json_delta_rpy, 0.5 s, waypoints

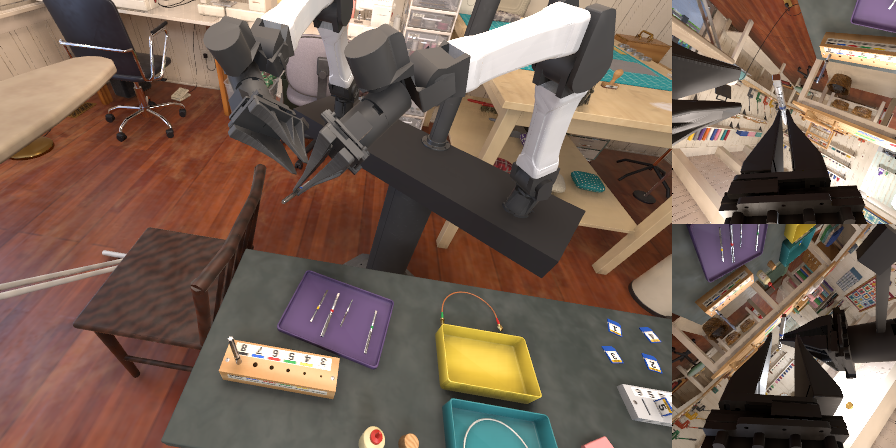R 527 -1 236, 32 89 -33, -47 45 76, 28. L 570 55 240, 88 -9 -47, -18 85 -49, 6. Camera 821 329 547, -55 -43 -72, -69 72 9

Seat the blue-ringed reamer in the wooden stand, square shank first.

{"right": {"position": {"x": 2.0, "y": 1.9, "z": -1.0}, "rotation": {"roll": 0.1, "pitch": 0.4, "yaw": -0.3}}, "left": {"position": {"x": -1.5, "y": -0.5, "z": -0.7}, "rotation": {"roll": -0.1, "pitch": 0.0, "yaw": 0.2}, "grip": 0.00}}
